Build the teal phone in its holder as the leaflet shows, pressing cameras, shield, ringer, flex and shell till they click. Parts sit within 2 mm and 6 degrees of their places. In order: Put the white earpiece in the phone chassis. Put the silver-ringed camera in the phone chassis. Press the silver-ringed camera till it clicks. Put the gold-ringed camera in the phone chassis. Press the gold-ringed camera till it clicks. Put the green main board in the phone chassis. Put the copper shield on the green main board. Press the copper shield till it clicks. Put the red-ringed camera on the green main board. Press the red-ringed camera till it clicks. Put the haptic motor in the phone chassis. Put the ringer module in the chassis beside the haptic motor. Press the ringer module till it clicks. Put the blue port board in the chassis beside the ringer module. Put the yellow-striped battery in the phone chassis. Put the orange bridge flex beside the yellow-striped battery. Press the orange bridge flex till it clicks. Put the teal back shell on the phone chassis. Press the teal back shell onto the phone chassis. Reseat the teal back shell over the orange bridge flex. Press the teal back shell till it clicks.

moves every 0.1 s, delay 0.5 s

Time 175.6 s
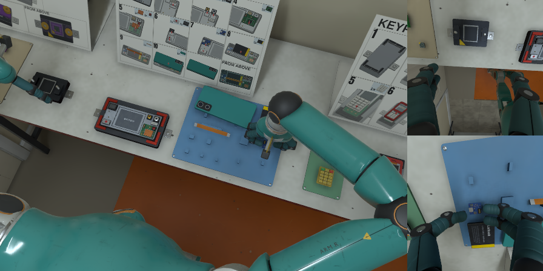C571 R539732320500600499405500532026t500478630i512520631m488521631e580653260 L381702347500600500595500470126t500575645i512426647m488426647e329645293

hold
R500504500
R500507501
R500508501
R500507500
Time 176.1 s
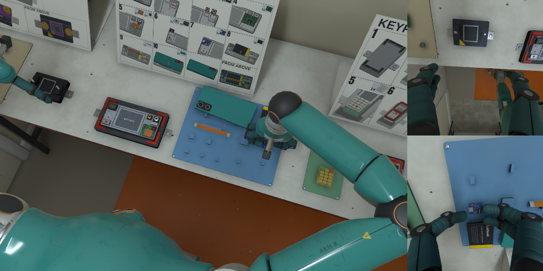C571 R539732320500600499405500531026t500478630i512520631m488521631e580652260 L381702347500600500595500470126t500575645i512426647m488426647e329645293

R500505500
R500503500500499501500
hold
R500500500500500500500
R500500500
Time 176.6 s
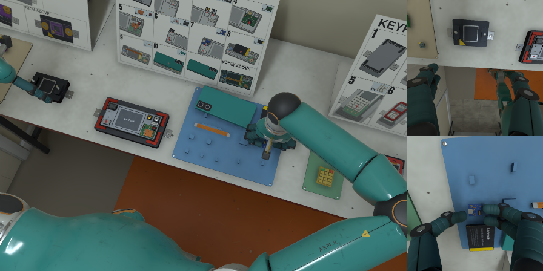C571 R539734320500600499405500531026t500478630i512520631m488521631e580654261 L381702347500600500595500470126t500575645i512426647m488426647e329645293

hold
hold
Rt500507500i500495500m500494500
hold
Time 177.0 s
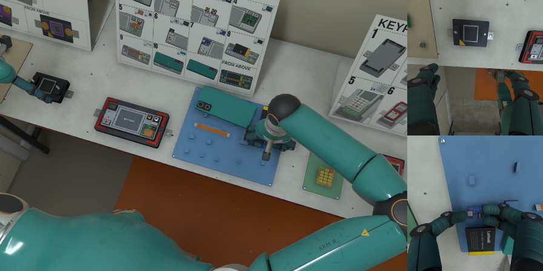C571 R539736320499600499405500531026t500478630i512520631m488521631e580654261 L381702347500600500595500470126t500575645i512426647m488426647e329645293

Ri500495500
Rt500499499i500499499m500499499
Rt500500498i500498498m500498498
hold
R500499500t500502499m500498499
R500497500i500499500
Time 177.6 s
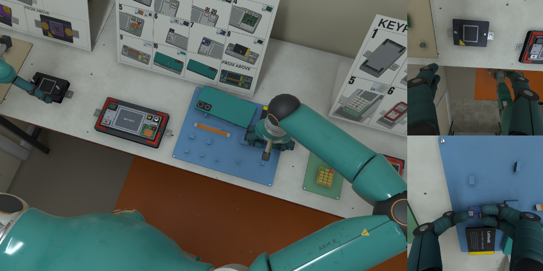C571 R539735320500600499405500531019t500482630i512518631m488518632e580654261 L381702347500600500595500470126t500575645i512426647m488426647e329645293

R500494500
R500491500
R500492500
R500494500
